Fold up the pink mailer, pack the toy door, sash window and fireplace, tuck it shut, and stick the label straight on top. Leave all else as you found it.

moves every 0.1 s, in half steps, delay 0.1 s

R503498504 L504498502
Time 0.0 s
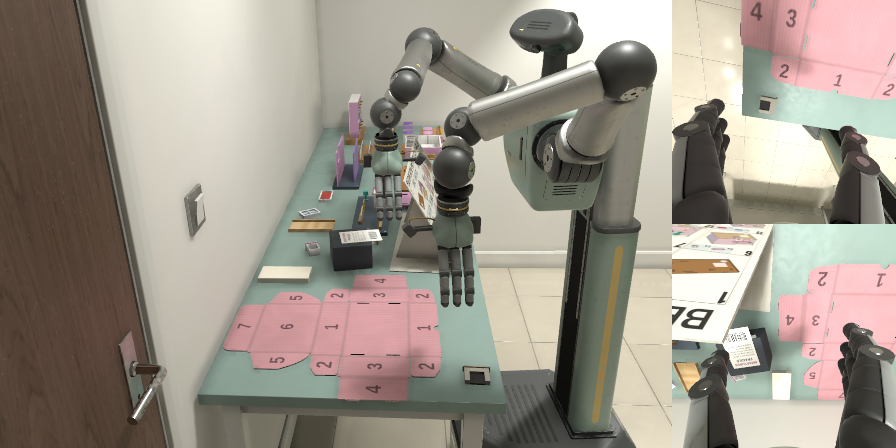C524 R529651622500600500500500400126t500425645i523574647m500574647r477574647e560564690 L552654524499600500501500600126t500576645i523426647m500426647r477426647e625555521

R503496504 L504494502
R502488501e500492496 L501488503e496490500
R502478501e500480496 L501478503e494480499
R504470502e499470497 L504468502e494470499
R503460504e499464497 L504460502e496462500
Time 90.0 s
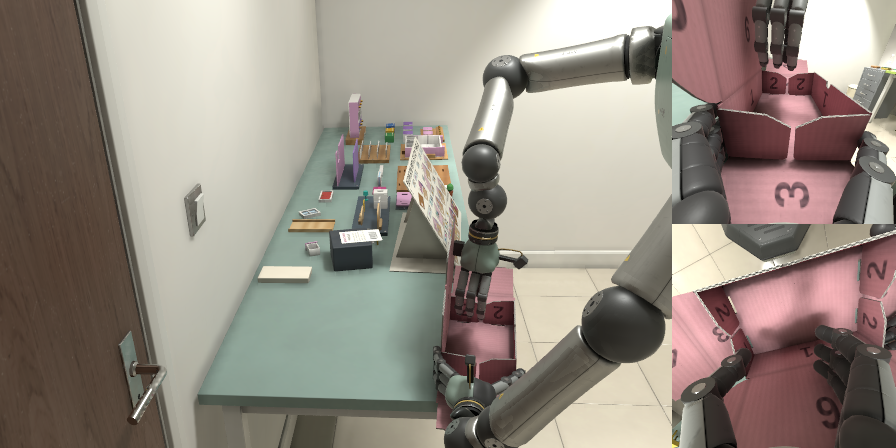C524 R570679543493600500460497408067t500455645i523540647m500540646r477540647e596572605 L562697509523508597597504477126t500591635i523426645m500427646r477429646e593619425

Rt500511500i500489500m500489500r500488500 Lm500510504
R509486513497498501500t500511500i500488500m500489500r500488500 L502498501
R517468533496494500500t500512500i500488500m500488500r500488500 Li500503501m500512504
R526460560491488500500t500512500i500495500m500495500r500495500
R537460583486484497500t500507500i500495500m500495500r500496500
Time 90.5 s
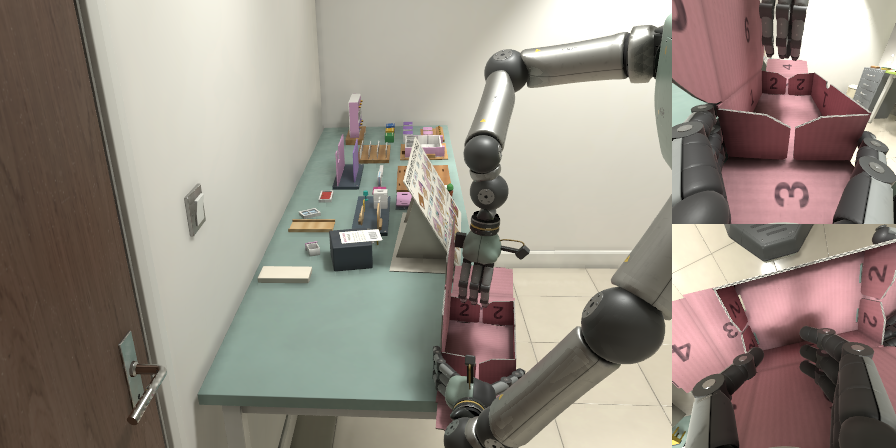C524 R574672552493600494467493406034t500472645i523524647m500524646r477524647e601568615 L561697509523507597597504477126t500591635i523427645m500428647r477429646e593619425

R541466594483482498500t500505500
R539476593482484500500t500506498i500497499r500497499e593476602 Li500503501r500514503
R534496593482488500500t500501500i500499500m500500501r500499500e597488588
R531518591482492500500t500501500i500499500m500499500e598504573 Li500504502
R526536591481496502500t500507498i500496499m500496499r500497499e594516558 L501500498
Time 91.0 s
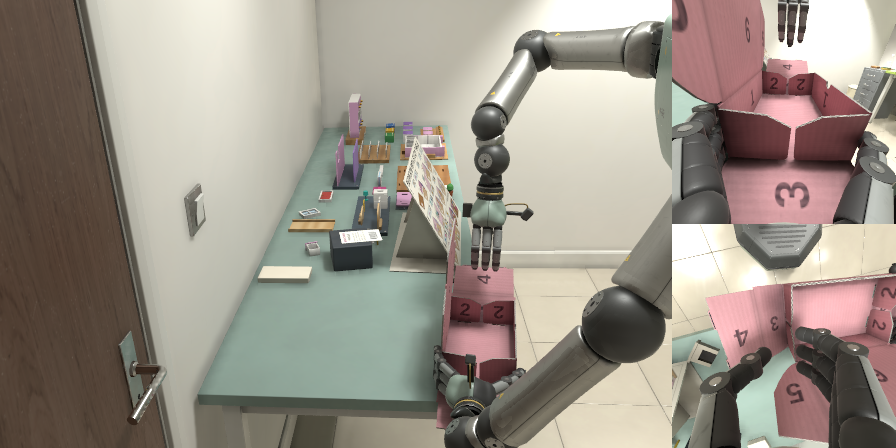C524 R583671577495597477478476406028t500476645i523521646m500522647r477521646e627564641 L562697509523508597597504477126t500591635i523427646m500428647r477429646e593619424

R525548590482500505500t500501500i500499500m500499500r500499500e587520545
R520548568484500505500i500501500m500501500r500501500e564518529 Li500505502
R510544534484500505500r500501501
R504530511487500503500m500501500
hold
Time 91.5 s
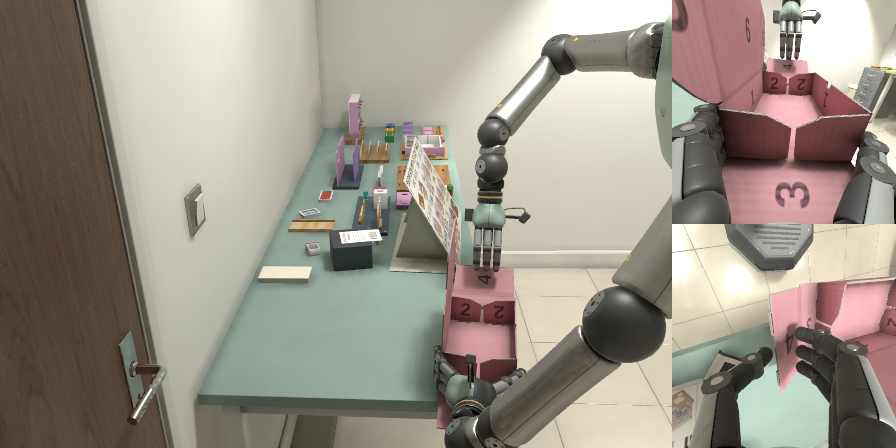C524 R585682589491593463479462410026t500477645i523521646m500521647r477521647e642569648 L562697509523508597597504477126t500592635i523428646m500428647r477430646e593619424

hold
hold
Lm500510503r500512503
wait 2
R503498499 Lt500485508i500504501m500508503r500511503
hold
Li500503501
Lr500511503
hold
R504502493497500501500 Lt500490506i500502501m500506502r500507502
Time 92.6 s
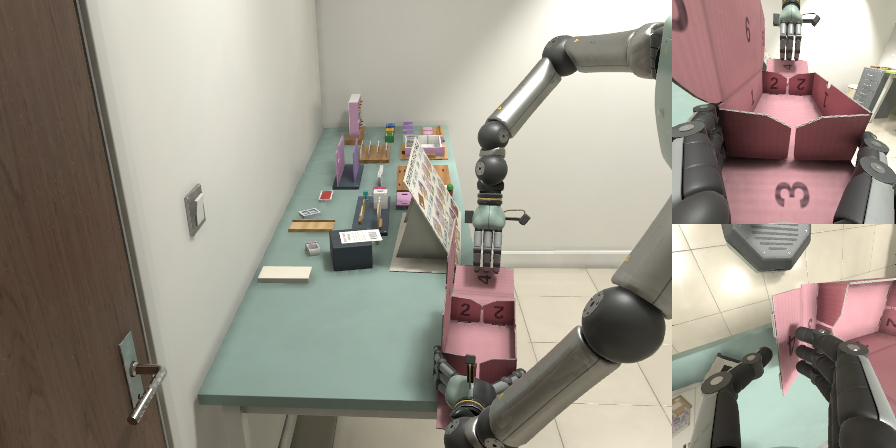C524 R586682589491593463479462410026t500477645i523522646m500521647r477521647e642569648 L562697509523508597597504477126t500591635i523427646m500428647r477429646e592619424

R505512476487500503500 Lt500498501i500501500m500501500r500502500
R505514462478500505500 Lt500501500i500499500m500499500r500499500
R503500470470500507500 Lt500501499
R499482484466502510500 Li500499500m500499500r500499500
R499476488463502511500 Lt500500499i500499501
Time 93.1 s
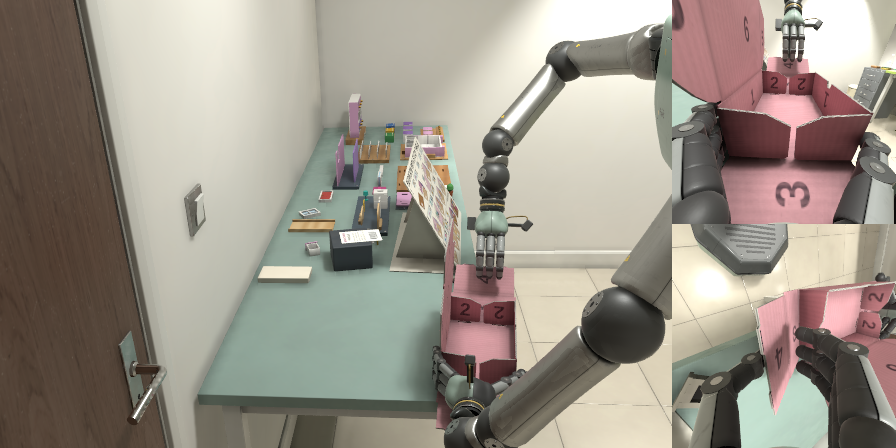C524 R586681582486580442481440422027t500477645i523522646m500521647r477521647e647573650 L562697509523508597597504477126t500594633i523425645m500425646r477427646e592619424

R499476488462500510500 Lt500503497i500497499m500497498r500497500
R499476488462500510500 Lt500504496i500491495m500490493r500490496
R500478487464500509500 Lt500505496i500490493m500485490r500485492
R498480486464500509500 Lt500506494i500483487m500485490r500485490
R497482483462500510500 Lt500508492i500483487m500488492r500486491
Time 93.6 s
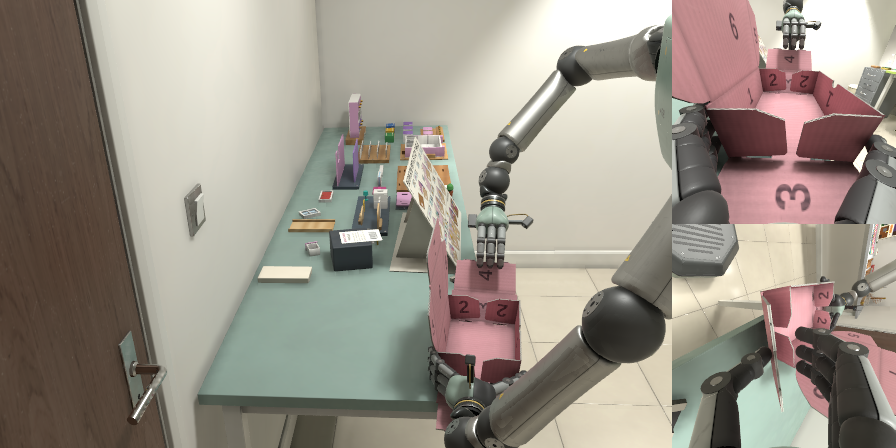C524 R585675579481557420487418445027t500477645i523522646m500521647r477521647e653577650 L562697509523508597597504477126t500599628i523412638m500412637r477413639e592619424

R499484484462500510500 Lt500507493i500485488r500491494
R498486481464500509500 Li500489491
R496486471465500507500 Lt500499500i500498498m500502501r500500499
R493488461467502508500 Lt500494504i500505503m500505503r500503502
R490488448470502507500 Lt500489508i500509506m500508505r500506504
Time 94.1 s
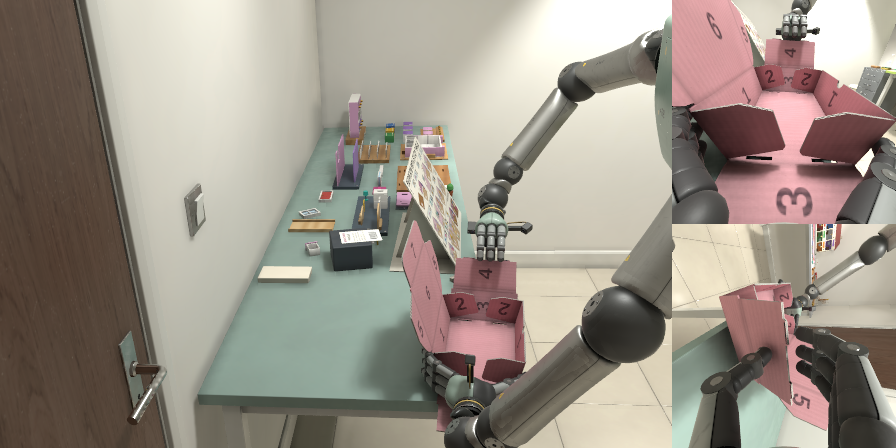C524 R583671571477522405495403478027t500477645i523522646m500521647r477521647e653588647 L562697509523508597597504477126t500600626i523406634m500409635r477407634e592619424

R491490446477500506500t500501501e483542476 Lt500489508i500509505m500507504r500506504
R495494464487500503500 Lt500491507m500505503r500505503
Li500505503m500504503r500505502
Rt500501500 Lt500499502i500502502m500501501r500502501
Lt500501500r500500499
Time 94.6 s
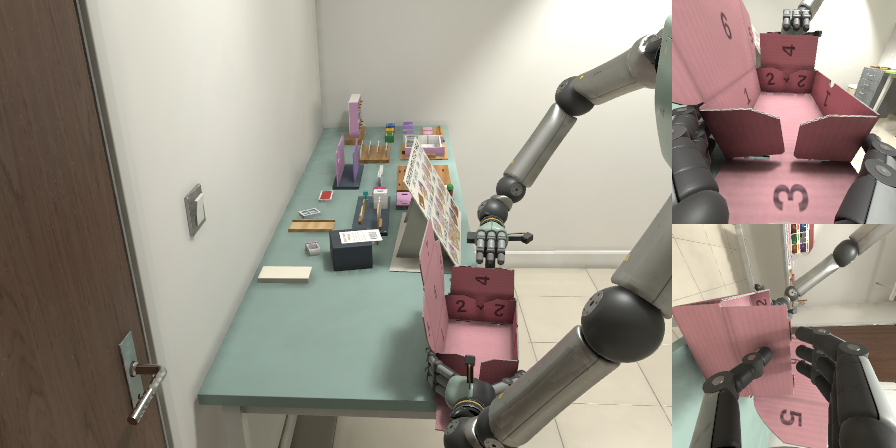C524 R582669565477514404496401486026t500477646i523522646m500521647r477521647e651593644 L562697509523508597597504477126t500594632i523412637m500415639r477414638e592619425

R499504497496500503500 Lt500502499m500499499r500498499
R496524489488500505500 Li500503502
R495538482487502505500t500500499
R498536486501502498500 Lm500499500
R500526491521502495500 Li500502501
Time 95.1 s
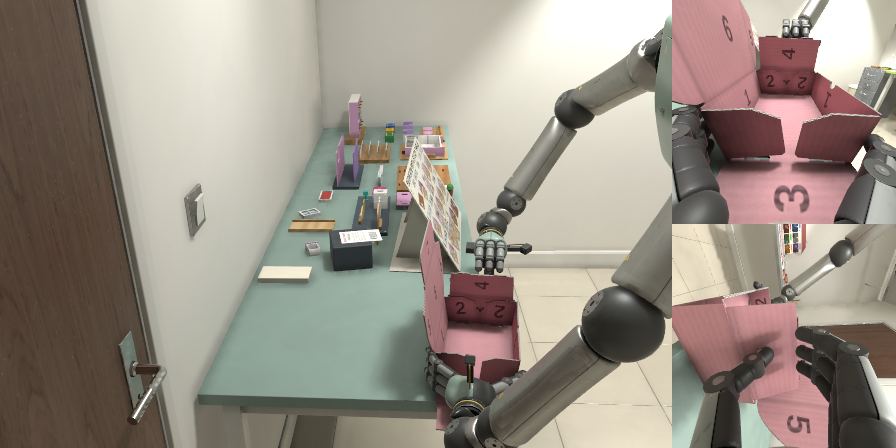C524 R581676563476511404497401489022t500481643i523522646m500521647r477521647e649601639 L561697509523508597597504477126t500596630i523412638m500414639r477412637e593619425

R502518496532500494500t500496501 Li500501501m500499500
R504518497533500492500t500494502 Lr500499500
R504530497529500492500
R501540494522500495500t500494502i500499500 Li500502501
R501544489515500496500t500491503
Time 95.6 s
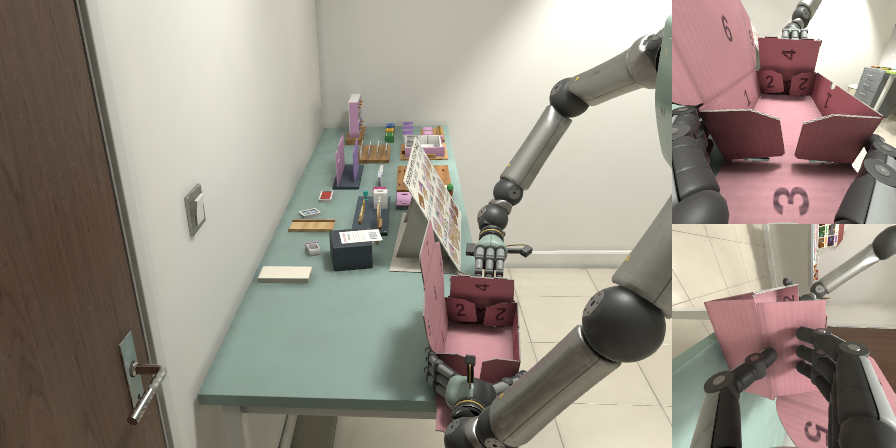C524 R581682562477533409493406467015t500488640i523522646m500522647r477521647e646594642 L562697509523508597597504477126t500596630i523411637m500413639r477411637e593619425

R500546487511500496500t500484506
R500548487509500495500t500476508
R498538486508500497500t500479506m500499500
R500522491t500486503i500497500r500496499 Lt500499501
Ri500495499m500495499
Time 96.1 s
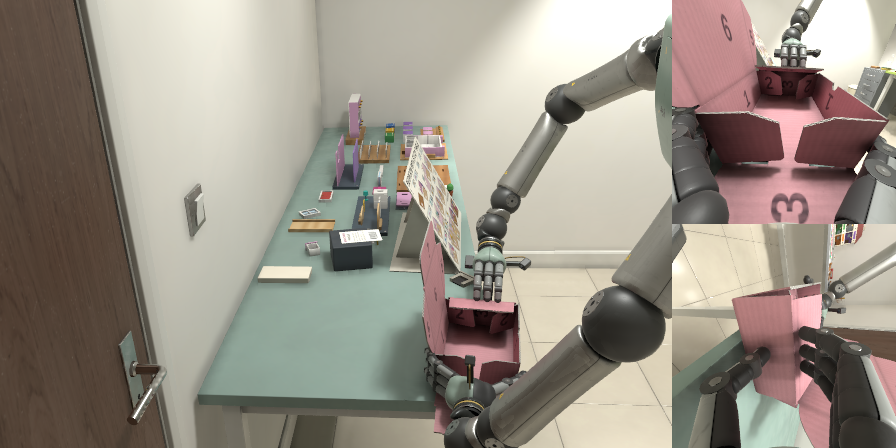C524 R580691560478539411491408462036t500471646i523525647m500525647r477526648e643597639 L562697509523508597597504477126t500597630i523410636m500413639r477411637e593619425

R503508495t500496501i500494499m500494499r500493498
Rt500500501i500493499m500493499
Rt500502500i500492499m500493499r500492498 Lt500498501i500504502m500501500r500501500
Rt500504499m500492499 Lt500496503i500505503m500503501r500503501
Rt500506499i500491499r500491498 Lt500493505i500507504m500504502r500505502
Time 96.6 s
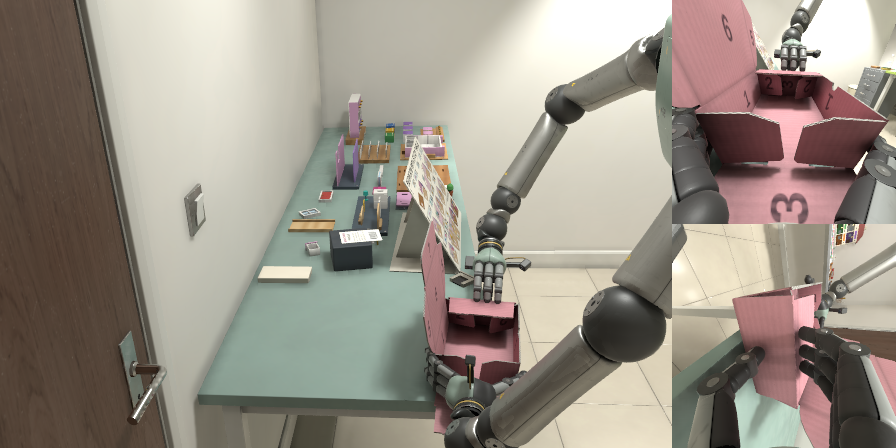C524 R580691560478539411491408462038t500469647i523524647m500524647r477525647e643597639 L562697509523508597597504477126t500597630i523410637m500415639r477413638e593619425

Rt500507499m500491499 Lt500492505i500507504m500504502r500504502
Rt500509498m500491498r500490497 Lt500493505m500504502
Rt500510498i500490498m500490498
Rt500511498i500490498r500490498 Lt500495503m500504502
Rt500511498m500490498r500489498 Lt500496503
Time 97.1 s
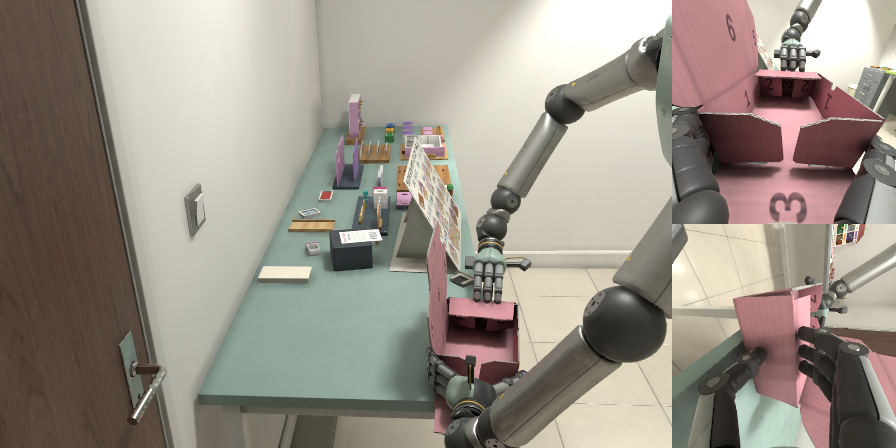C524 R580691560478540411491408461035t500471646i523524647m500524647r477524647e643597639 L562697508523508597597504477126t500594632i523413638m500417640r477416639e593619425

Rt500512497i500489497 Li500504502m500504502
Rt500513497m500489498r500489497
Rm500489497 Li500503502
Rt500514497i500488498m500488497r500488497 Lm500504502
Rt500514496i500488497r500488496 Lt500497502
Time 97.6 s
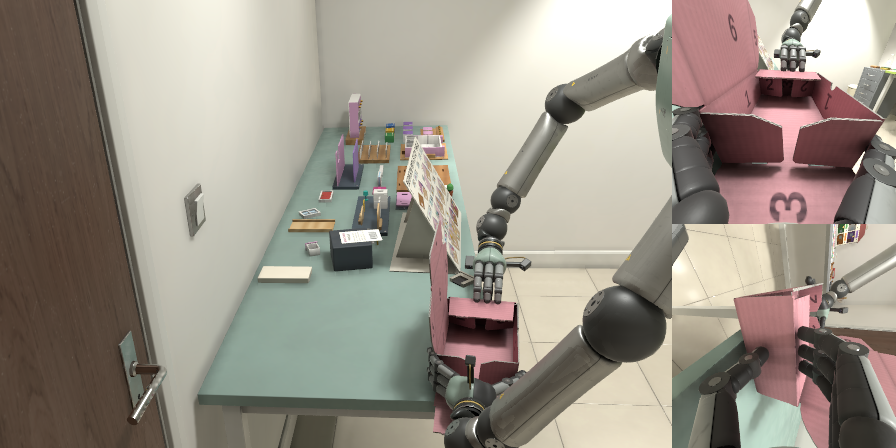C524 R580691561478540411491408461032t500474646i523523647m500523647r477523647e643597639 L562697508523508597597504477126t500594632i523414639m500418641r477416639e593619425

Rt500514496r500487496 Lm500505503r500501501
Rt500515496i500487496m500487496
Rr500487496 Lm500505503
Rt500515496r500486496 Lm500506503
Ri500486496m500487496
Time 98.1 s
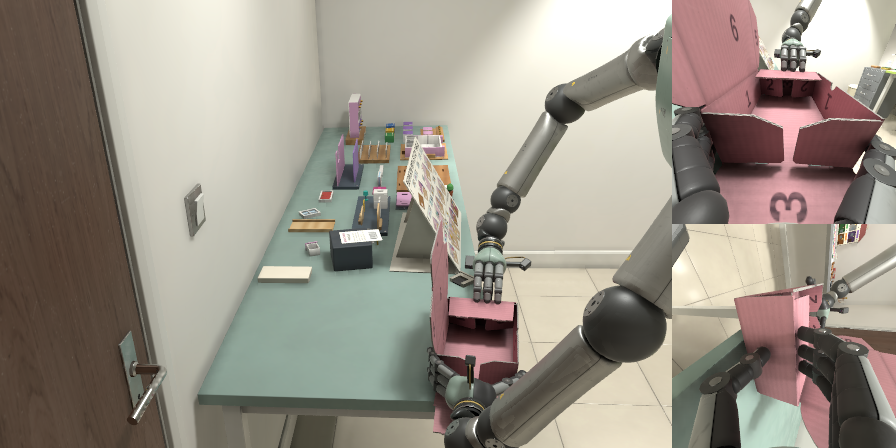C524 R580691561478540411491408461030t500475645i523523647m500523647r477523647e643597639 L562697508523508597597504477126t500594632i523414639m500419642r477417640e593619425

Rt500516496m500486496 Lt500496503m500506503r500501500
Rr500485496
Rr500485495
Rt500516495i500485495m500486495 Lm500506503
Rt500517495m500485495
